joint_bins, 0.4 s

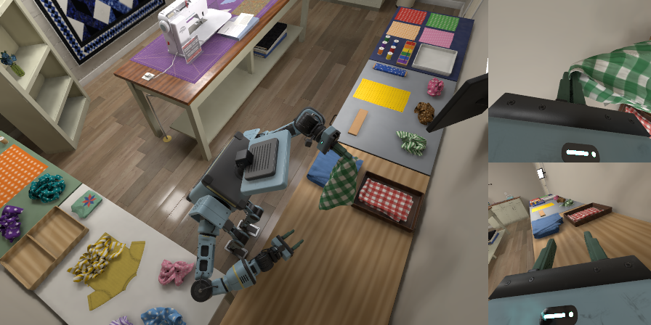R joints 83 68 -58 129 -67 17 -35, 478 -123 225, 40 91 -14, 91 -40 1, 54. L joints 157 23 -60 81 62 -76 -46, 556 79 705, 93 -34 -12, -12 1 -99, 3. Torso joints 372. Base. Camera 568 -606 1576, -33 46 -82, 87 49 -8

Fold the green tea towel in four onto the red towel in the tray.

128 128 128 128 128 128 128 125 128 128 128 128 128 128 128 9 128 128 128 128
